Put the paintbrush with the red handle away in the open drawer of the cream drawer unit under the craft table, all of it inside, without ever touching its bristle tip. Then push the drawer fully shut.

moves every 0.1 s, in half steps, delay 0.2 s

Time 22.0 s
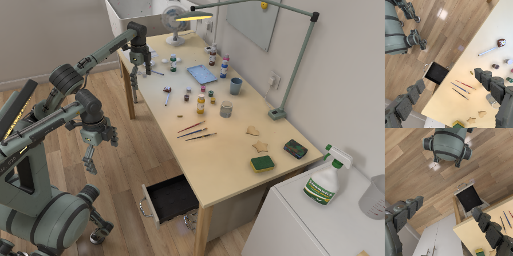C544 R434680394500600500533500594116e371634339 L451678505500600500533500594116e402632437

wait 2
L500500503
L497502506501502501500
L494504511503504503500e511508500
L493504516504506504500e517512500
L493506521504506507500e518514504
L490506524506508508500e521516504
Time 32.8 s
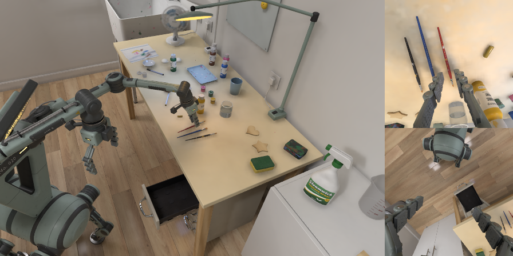C544 R434680394500600500533500594116e371634339 L514740506526595516446500584028e417691519

hold
hold
L500502500500500500472
hold
hold
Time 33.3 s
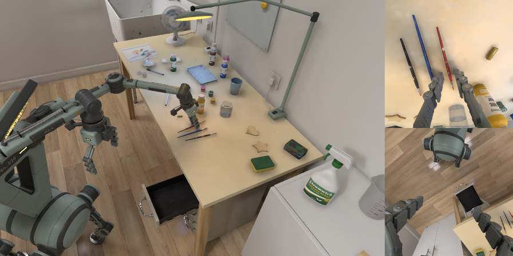C544 R434680394500600500533500594116e371634339 L514742507526595517446500584028e417692520

hold
hold
hold
hold
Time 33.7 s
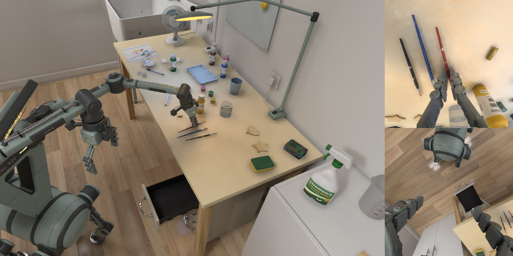C544 R434680394500600500533500594116e371634339 L514742507526595517446500584008e417692520

hold
L500496500
L499480499
L496460499e503480497
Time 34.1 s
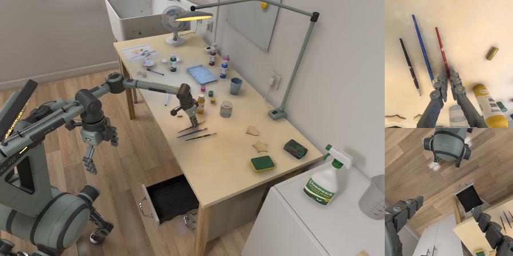C544 R434680394500600500533500594116e371634339 L514742506526595517446500584007e417692520

L490448496
L483444492
L476450488
L474458489
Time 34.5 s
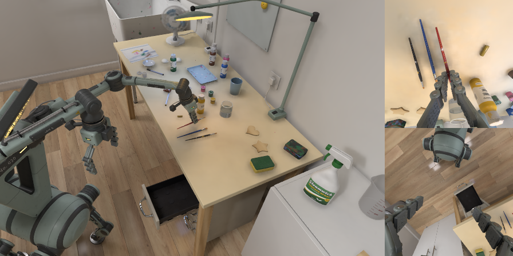C544 R434680394500600500533500594116e371634339 L513733506527595517446500584007e416689520

L484476493
L496492499
hold
hold
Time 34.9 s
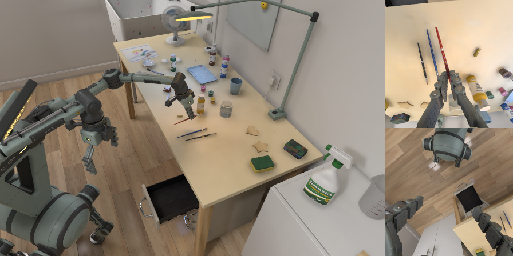C544 R434680394500600500533500594116e371634339 L508726504527595517446500584007e414687522

L483502478500502500500
L465504455
L451502438500502500500
L440502427499504501500
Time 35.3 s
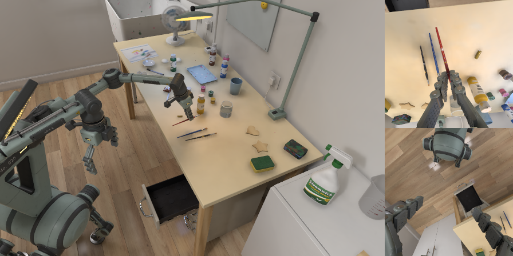C544 R434680394500600500533500594116e371634339 L506726501527595517447500585007e414687522

L435502420
L435504420500502503500
L435506420500504503500e497490500
L435504417e501488496
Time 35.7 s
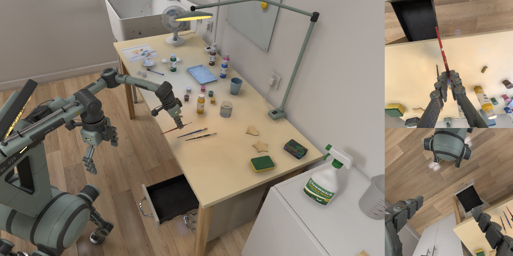C544 R434680394500600500533500594116e371634339 L493726485528595516449500586007e411688525

L435502417499504501500
L435504417
L437508419499504501500
L438514417
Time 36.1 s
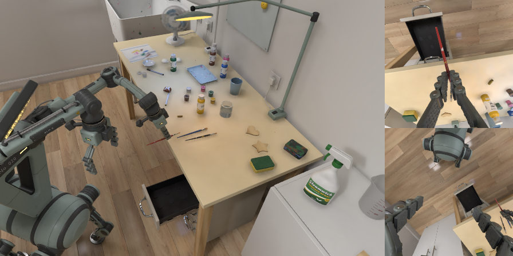C544 R434680394500600500533500594116e371635339 L479727467528595516451500587007e411687524

L448532419499504501500
L462550421
L484570434499504501500
L501586448499504501500e531514466
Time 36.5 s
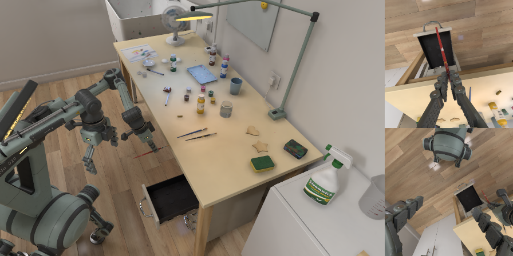C544 R434680394500600500533500594116e371635339 L466732449528595515453500588007e416686519

L512594462499504501500e525522474
L522596471e522530477
L529598481497502500500e518530479
L531598488499504499500
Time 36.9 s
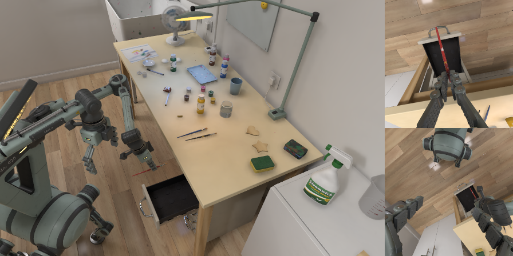C544 R434680394500600500533500594116e371634339 L467751439527595514455499590007e423689511

L534596497
L537596505
L538596512
L540596516
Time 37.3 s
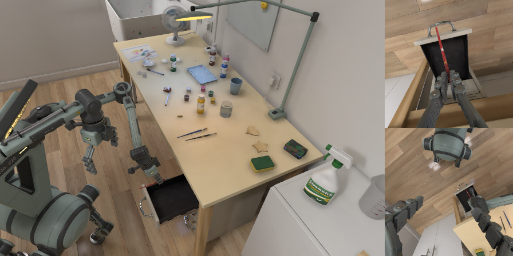C544 R434680394500600500533500594116e371634339 L474773436528595514457500590007e427696507

L541592521
L541590521
L540584522
L540578522e507526482
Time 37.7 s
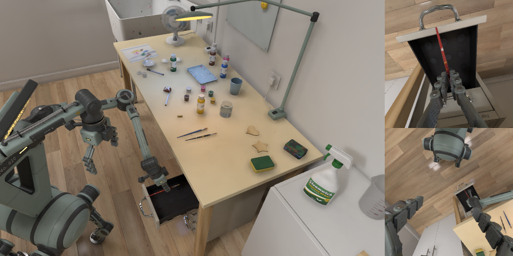C544 R434680394500600500533500594116e371634339 L482793440527595514457500590007e429705503

L540572519
L536568518
L527562515
L520556511
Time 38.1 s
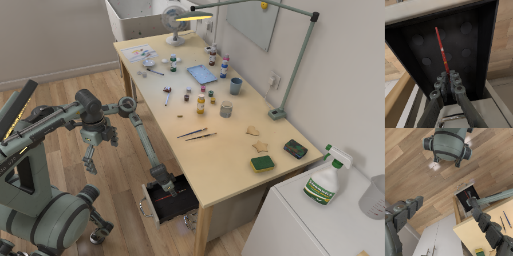C544 R434680394500600500533500594116e371634339 L490810443528595513457500590007e431712498

L513546507
L506536503
L500518503500500500500
hold
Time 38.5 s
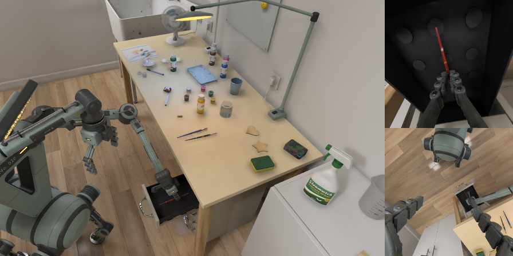C544 R434680394500600500533500594116e371634339 L494822445528595513457500590007e432718494

L500500500
hold
L500500500500500500518
hold
hold
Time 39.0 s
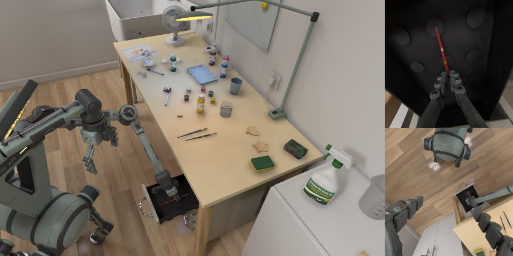C544 R434680394500600500533500594116e371634339 L494823445528595513457500590007e432720493

hold
hold
hold
L500496500
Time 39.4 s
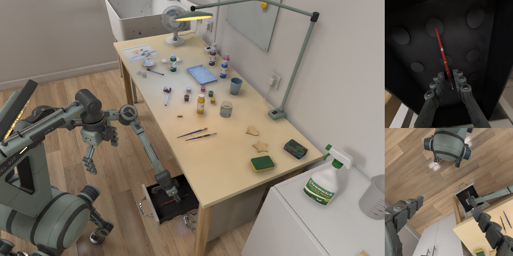C544 R434680394500600500533500594116e371634339 L494823445528595513457500590025e432719493

L496472499
L491444494
L487424493
L477418489500500500496
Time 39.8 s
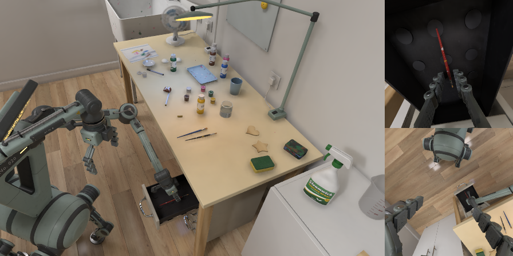C544 R434680394500600500533500594116e371634339 L493819445528595513457500590025e431718494

L460424481501500499500
L440434473503500497491
L422450463504500496500
L412464459504500496487
